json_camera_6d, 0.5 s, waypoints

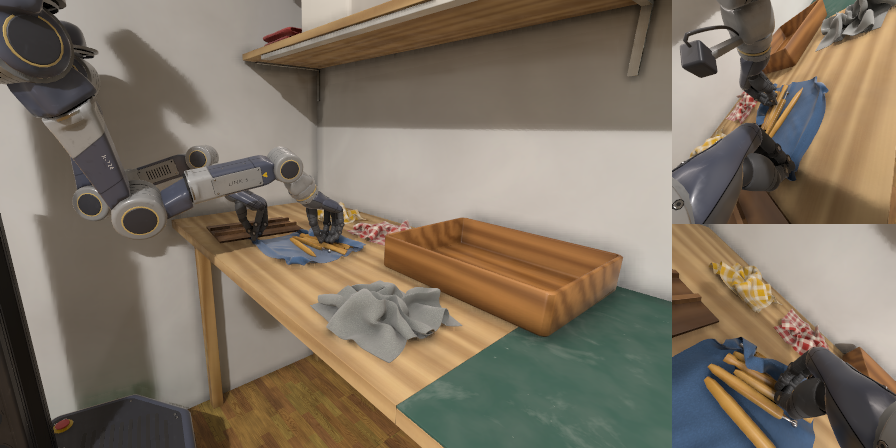R -33 35 936, 4 95 31, 71 -25 65, 0, tips 15 41 124, 21 55 125, 4 53 126, -13 52 121, -27 53 109. L -217 30 954, 5 96 27, -100 4 2, 0, tips 13 -48 122, 22 -48 125, 3 -46 124, -13 -47 122, -28 -49 109. Base. Camera 1070, 1 -96 -27
{"right": {"position": [-0.033, 0.035, 0.936], "rotation": [-0.698, -0.196, 0.688, 0.715, -0.247, 0.655], "gripper": 0.000, "thumb": [0.015, 0.041, 0.124], "index": [0.021, 0.055, 0.125], "middle": [0.004, 0.053, 0.126], "ring": [-0.013, 0.052, 0.121], "little": [-0.027, 0.053, 0.109]}, "left": {"position": [-0.217, 0.030, 0.954], "rotation": [-0.010, 0.267, -0.964, -0.999, 0.043, 0.023], "gripper": 0.000, "thumb": [0.013, -0.048, 0.122], "index": [0.022, -0.048, 0.125], "middle": [0.003, -0.046, 0.124], "ring": [-0.013, -0.047, 0.122], "little": [-0.028, -0.049, 0.109]}, "base": [0.000, 0.000, 0.000]}

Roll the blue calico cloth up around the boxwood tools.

{"right": {"position": [-0.035, 0.030, 0.934], "rotation": [-0.699, -0.196, 0.688, 0.714, -0.247, 0.655], "gripper": 0.000, "thumb": [0.016, 0.054, 0.120], "index": [0.020, 0.046, 0.123], "middle": [0.004, 0.048, 0.124], "ring": [-0.013, 0.051, 0.121], "little": [-0.027, 0.052, 0.109]}, "left": {"position": [-0.217, 0.030, 0.955], "rotation": [-0.010, 0.267, -0.964, -0.999, 0.043, 0.023], "gripper": 0.000, "thumb": [0.018, -0.070, 0.111], "index": [0.019, -0.033, 0.118], "middle": [0.005, -0.039, 0.121], "ring": [-0.013, -0.048, 0.122], "little": [-0.028, -0.049, 0.109]}, "base": [0.000, 0.000, 0.000]}
